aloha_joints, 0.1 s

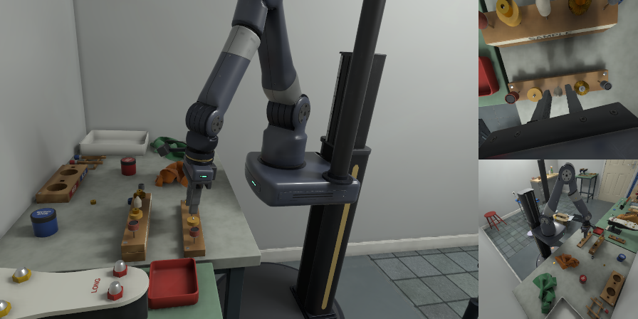R joints -36 37 110 -9 28 -145, 375 201 867, 11 -1 -99, 15 -99 3, 29. Torso joints 525. Base. Camera 430 864 1242, -23 -91 -35, -97 22 8
[-0.622, 0.650, 1.918, -0.159, 0.496, -2.534, 0.27, 0.525, 0.000, 0.000, 0.000]

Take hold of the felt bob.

[-0.590, 0.673, 1.870, -0.033, 0.583, -2.745, 0.27, 0.525, 0.000, 0.000, 0.000]
